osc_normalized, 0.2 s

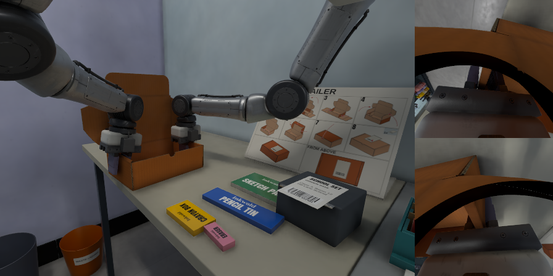R 491 -79 28, 0 0 -100, 2 -100 0, 9. L 488 163 37, -1 20 -98, 2 -98 -20, 20. Base. Camera -85 368 260, 70 -67 -23, -69 -72 1

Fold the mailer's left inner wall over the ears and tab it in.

[0.000, 0.000, 0.000, 0.000, 0.000, 0.000, 0.99, -0.001, -0.001, -0.051, 0.000, 0.000, 0.000, 0.67, 0.000, 0.000, 0.000]
